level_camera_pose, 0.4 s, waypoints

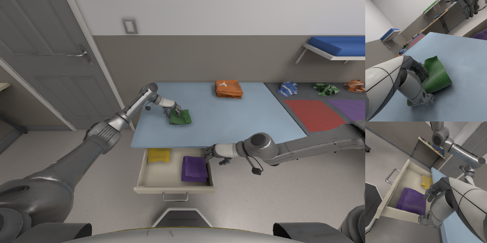R 158 580 253, -13 99 3, -95 -14 27, 48, tips 13 19 134, 24 83 135, 6 83 135, -12 83 132. L -63 600 587, 21 98 0, -98 21 0, 49, tips 13 -18 134, 25 -84 135, 6 -83 135, -11 -84 131. Base. Head 0 48. Camera 1383, 0 75 67, 100 0 0
R539645313487599503405486527048t500500500i500500500m500500500r500500500 L484650397521598500402521500049t500500500i500500500m500500500r500500500 B500500500 E500500

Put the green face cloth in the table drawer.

L486650397523597500403523500036t501494500i500508500m500508500r500508500
